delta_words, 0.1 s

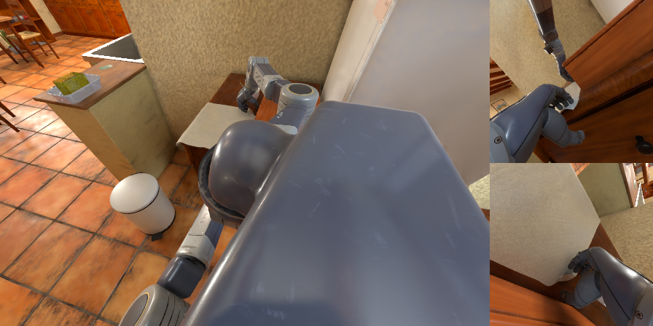R 31 507 769, 41 89 19, -87 32 38, 46, tips 15 16 124, 21 77 125, 4 77 125, -12 78 122, -28 80 109. L -23 544 484, 6 80 60, -7 60 -79, 60, tips 15 -9 124, 21 -84 125, 4 -85 125, -13 -85 121, -28 -87 109. Camera 535, 0 76 64, 100 0 0

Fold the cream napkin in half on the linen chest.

R right 1 down 2 away 1 open 1t500500500i500500500m500500500r500500500l500500500 L left 1 down 2 tipaway 0 close 1t500500500i501501500m500500500l499500500
